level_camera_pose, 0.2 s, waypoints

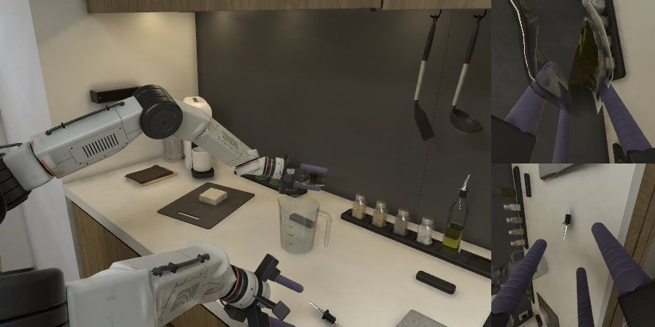R 84 559 636, 66 65 39, 16 38 -91, 76. L 243 481 1153, 98 20 3, -18 93 -32, 67. Camera 657, 0 35 94, 100 0 0
R521640409566565539516538409076 L561620538598520503482593468067

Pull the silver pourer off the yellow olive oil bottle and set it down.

L560618538599514505488597479057
